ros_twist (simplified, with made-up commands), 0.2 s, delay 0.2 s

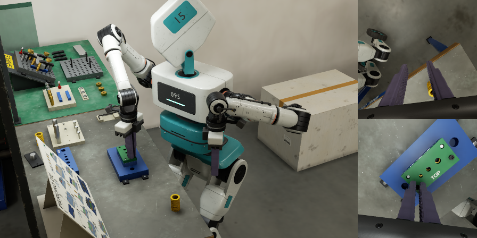R 383 -38 929, 0 0 -100, -98 -18 0, 8. L 350 350 1018, 0 0 -100, 84 55 1, 39. Base. Camera 1433 1108 1994, -66 -56 -51, -64 77 -2

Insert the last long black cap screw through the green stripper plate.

right_twist: {linear: {x: 0.000, y: 0.000, z: 0.000}, angular: {x: 0.00, y: 0.00, z: 0.00}}
right_gripper: {position: 0.023}
left_twist: {linear: {x: 0.000, y: 0.000, z: 0.000}, angular: {x: 0.00, y: 0.00, z: 0.00}}
left_gripper: {position: 0.040}
cmd_vel: {linear: {x: 0.000, y: 0.000}, angular: {z: 0.00}}
